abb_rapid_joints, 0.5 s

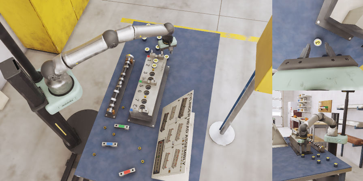R joints 17 68 11 43 -11 70 -80, 736 -169 56, 0 0 -100, -94 33 0, 51. Torso joints 574. Base. Camera 64 -971 1347, 23 46 -86, 83 -55 -7
MoveAbsJ [17.3,67.7,10.5,43.1,-10.6,69.8,-80.1], vmax, fine, tool0;
g_MoveTo 50.6;
Set_torso [574.2];
Set_base [0.0,0.0,0.0];

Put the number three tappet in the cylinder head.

MoveAbsJ [17.4,68.9,10.4,44.1,-10.7,67.7,-79.9], vmax, fine, tool0;
